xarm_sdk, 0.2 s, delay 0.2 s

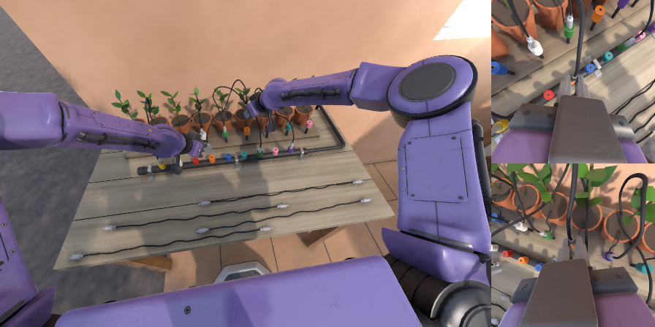R 696 -113 181, 57 30 -77, 47 -88 0, 12. L 582 72 134, 48 -43 -77, -67 -74 0, 12. Base. Camera 122 -12 658, 57 -9 -82, -15 -99 0
right.set_servo_cartesian([696.4, -113.1, 181.1, -179.8, -39.8, 27.8])
right.set_gripper_position(110)
left.set_servo_cartesian([582.3, 71.9, 134.2, 179.9, -40.1, -42.0])
left.set_gripper_position(108)
base.move(0.0, 0.0, 0.0)

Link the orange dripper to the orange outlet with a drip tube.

right.set_servo_cartesian([696.8, -111.2, 134.2, -180.1, -39.8, 28.0])
right.set_gripper_position(1)
left.set_servo_cartesian([582.3, 70.9, 101.9, 180.2, -40.1, -42.2])
left.set_gripper_position(1)
